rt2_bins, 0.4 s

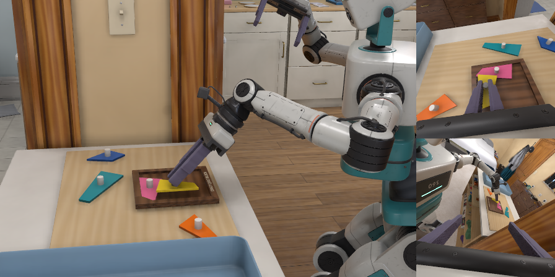R 366 -90 1134, 6 85 -52, 88 20 43, 128. L 488 491 882, 60 29 -75, 44 -90 0, 14. Base. Camera 79 1603 1427, 27 -90 -35, -96 -29 1

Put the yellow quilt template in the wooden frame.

0 128 128 128 128 128 128 0 126 132 123 128 128 128 255 128 128 128
